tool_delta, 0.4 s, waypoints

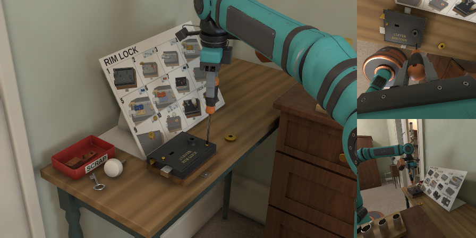R 88 505 1031, 0 100 0, 22 0 98, 31. Base. Camera 725, 0 50 87, 100 -1 0

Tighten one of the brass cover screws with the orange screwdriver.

R501499482500500484469 B500500500
